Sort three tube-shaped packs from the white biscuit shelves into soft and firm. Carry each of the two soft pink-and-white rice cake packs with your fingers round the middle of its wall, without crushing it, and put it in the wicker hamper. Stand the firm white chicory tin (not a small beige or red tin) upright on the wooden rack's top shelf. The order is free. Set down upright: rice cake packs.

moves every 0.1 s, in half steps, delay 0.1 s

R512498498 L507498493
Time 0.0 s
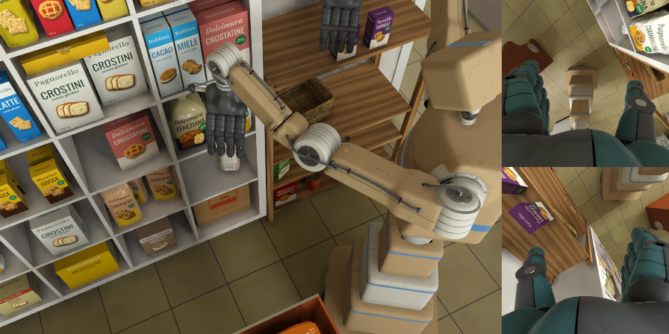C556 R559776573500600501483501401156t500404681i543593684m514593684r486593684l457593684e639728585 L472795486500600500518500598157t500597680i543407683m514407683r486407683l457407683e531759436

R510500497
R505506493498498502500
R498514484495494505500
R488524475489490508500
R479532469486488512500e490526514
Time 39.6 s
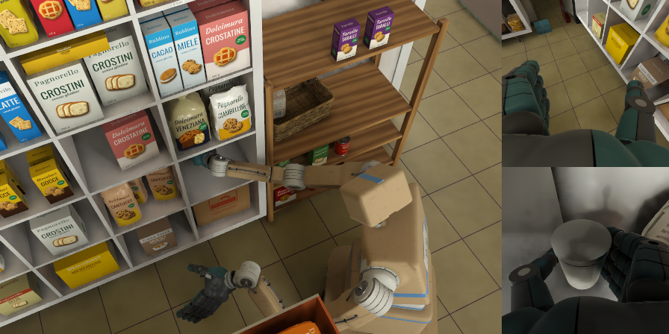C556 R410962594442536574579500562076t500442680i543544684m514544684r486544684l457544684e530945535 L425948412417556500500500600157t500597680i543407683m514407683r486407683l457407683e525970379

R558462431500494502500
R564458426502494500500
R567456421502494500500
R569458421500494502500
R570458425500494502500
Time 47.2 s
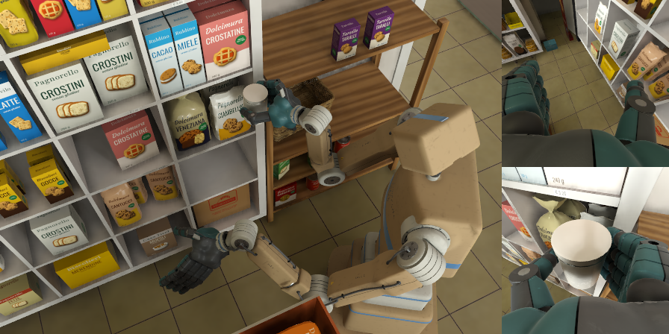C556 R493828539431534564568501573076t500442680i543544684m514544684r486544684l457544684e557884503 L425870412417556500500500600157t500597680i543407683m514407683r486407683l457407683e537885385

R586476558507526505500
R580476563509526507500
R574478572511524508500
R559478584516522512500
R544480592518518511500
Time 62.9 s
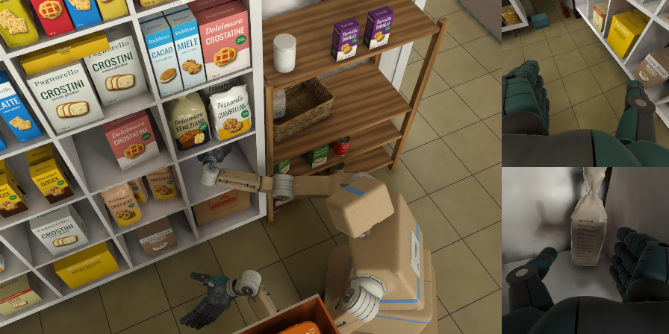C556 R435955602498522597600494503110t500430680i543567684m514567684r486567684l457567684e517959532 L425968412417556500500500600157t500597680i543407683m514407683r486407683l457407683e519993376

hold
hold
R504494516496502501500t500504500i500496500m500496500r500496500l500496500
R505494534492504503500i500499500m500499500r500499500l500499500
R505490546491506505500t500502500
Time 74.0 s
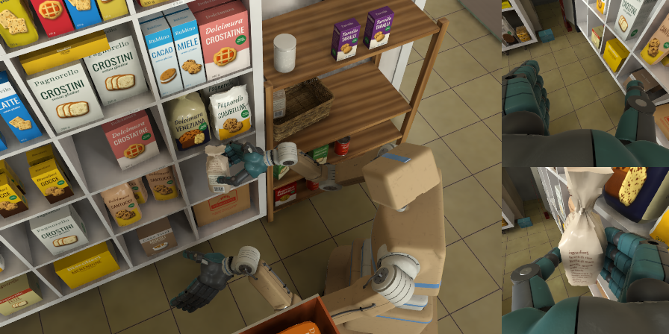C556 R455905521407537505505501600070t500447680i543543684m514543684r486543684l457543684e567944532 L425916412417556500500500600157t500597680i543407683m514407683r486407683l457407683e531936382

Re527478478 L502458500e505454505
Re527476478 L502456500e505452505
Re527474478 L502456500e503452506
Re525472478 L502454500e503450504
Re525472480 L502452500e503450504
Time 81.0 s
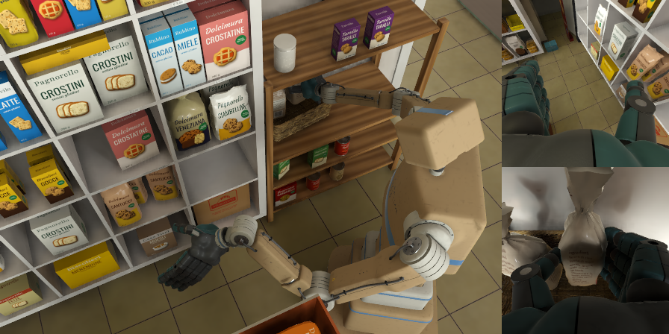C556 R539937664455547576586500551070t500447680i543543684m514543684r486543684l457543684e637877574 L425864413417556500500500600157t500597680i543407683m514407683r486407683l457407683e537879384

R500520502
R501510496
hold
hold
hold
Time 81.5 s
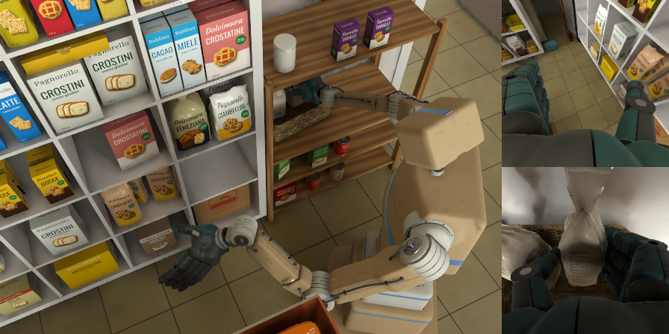C556 R539942665455547576586500551070t500447680i543543684m514543684r486543684l457543684e633880572 L425864413417556500500500600157t500597680i543407683m514407683r486407683l457407683e537879384

hold
hold
R502492498
R501490496
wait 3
R502496498
R502500498
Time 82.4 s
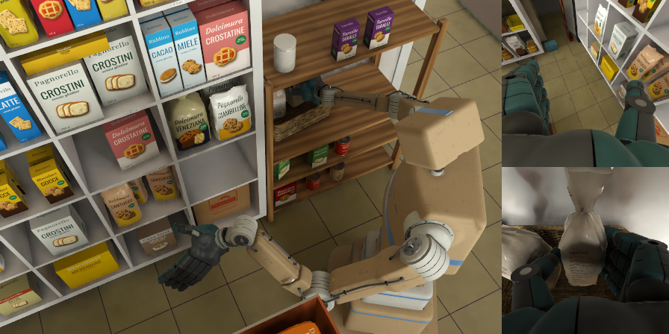C556 R539941665455547576586500551070t500447680i543543684m514543684r486543684l457543684e634880572 L425864413417556500500500600157t500597680i543407683m514407683r486407683l457407683e537879384

R502504498
R502504498
R501502496
R501504496
R502504498
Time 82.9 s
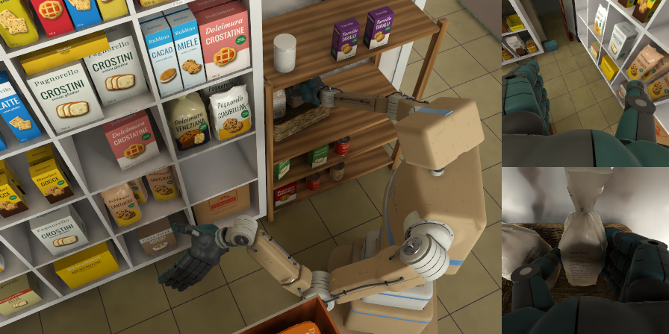C556 R538943665455547576586500551070t500447680i543543684m514543684r486543684l457543684e633881571 L425864413417556500500500600157t500597680i543407683m514407683r486407683l457407683e537879384

R502494498
R504492497
Rt500506500i500497499m500496499r500496499l500498500
hold
hold
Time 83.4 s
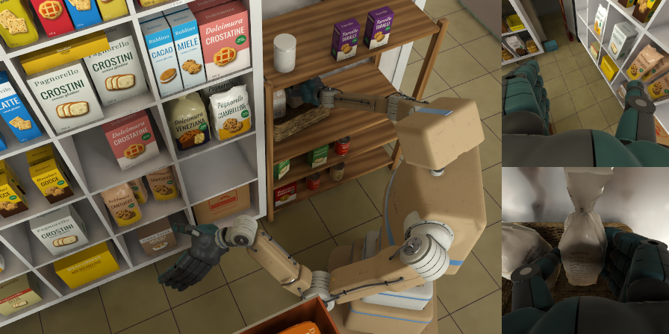C556 R538943665455547576586500551070t500447680i543543684m514543684r486543684l457543684e633881571 L425864413417556500500500600157t500597680i543407683m514407683r486407683l457407683e537879384

hold
Rt500505500i500498500r500498500
Rt500501500i500499500m500499500r500499500l500499500
Rt500499500i500501500m500501500r500501500l500501500
Rt500498500i500502500m500502500r500502500l500502500
Rt500498500i500503500m500503500r500503500l500503500
Rt500498500i500503500m500503500r500503500l500503500
R502496500t500494500i500507500m500507500r500507500l500508500
Rt500492500i500510500m500510500r500510500l500510500
hold
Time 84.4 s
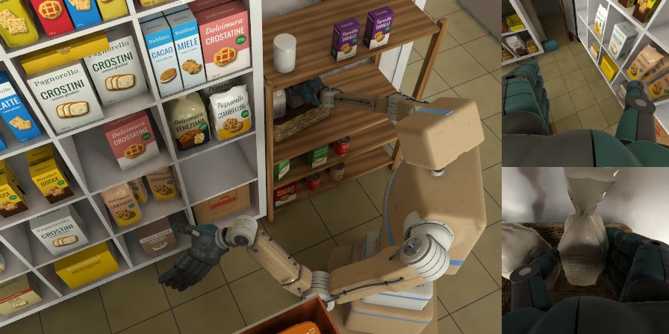C556 R538943665455547576586500551077t500444680i543546683m514546683r486546683l457546683e632881571 L425864413417556500500500600157t500597680i543407683m514407683r486407683l457407683e537879384

Rt500496500
Rt500499500
Rt500502500
Rt500504500
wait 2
R504490489t500498500i500504500m500504500r500504500l500504500
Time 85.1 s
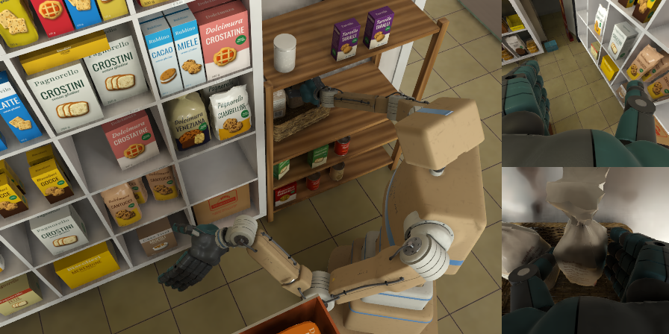C556 R539943665455547576586500551088t500441680i543554683m514554683r486554683l457554683e632881571 L425864413417556500500500600157t500597680i543407683m514407683r486407683l457407683e537879384

R509484478t500492500i500510500m500510500r500510500l500510500
R513478468t500486500i500515500m500515500r500515500l500515500
R516474459498500498500t500482500i500517500m500517500r500517500l500517500
R520468446t500483500i500518500m500518500r500518500l500518500
R521462436498498498500t500485500
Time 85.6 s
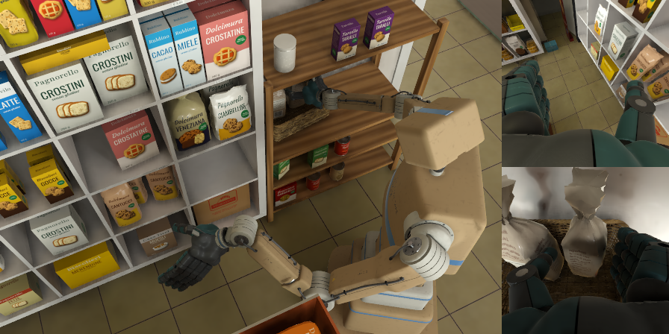C556 R541939657455548575586500551116t500429681i543570684m514570684r486570684l457570684e639880571 L425864413417556500500500600157t500597680i543407683m514407683r486407683l457407683e537879384

R517456427497496496500t500489500
R510448422497494496500t500491499
R506446418497492494500t500496499
R504448419499492494500t500499500
R503452425499492494500
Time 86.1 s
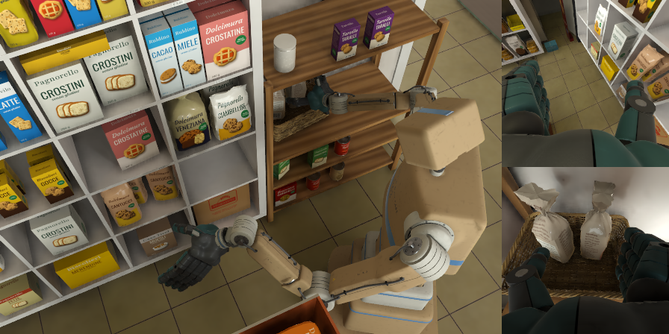C556 R544927637454551572584498555139t500415680i543580684m514580684r486580684l457580684e653873573 L425864413417556500500500600157t500597680i543407683m514407683r486407683l457407683e537879384

R502454433499492494500
R501460441499492496500
R502466449499494496500
R502470457
R501474465500496498500
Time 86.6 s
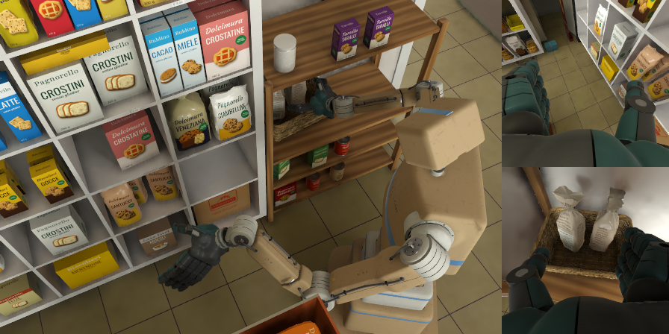C556 R545917620452554570580494559139t500415681i543580684m514580684r486580684l457580684e658867575 L425864413417556500500500600157t500597680i543407683m514407683r486407683l457407683e537879384

R501484482
R501492494
hold
hold
hold
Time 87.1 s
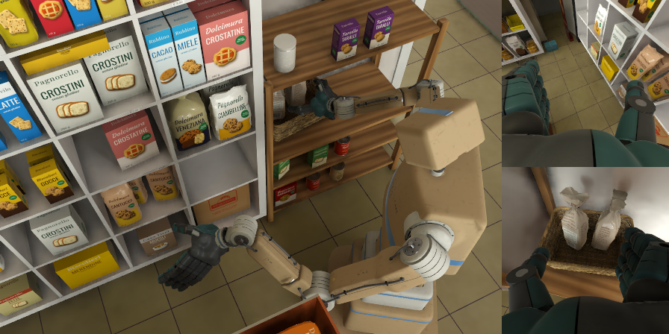C556 R545915617452554569579494561139t500415681i543580684m514580684r486580684l457580684e659866575 L425864413417556500500500600157t500597680i543407683m514407683r486407683l457407683e537879384

hold
hold
hold
hold
hold
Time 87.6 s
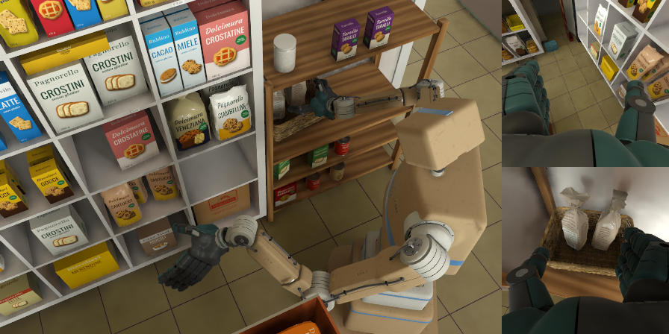C556 R545915617452554569579494561139t500415681i543580684m514580684r486580684l457580684e659866575 L425864413417556500500500600157t500597680i543407683m514407683r486407683l457407683e537879384

done
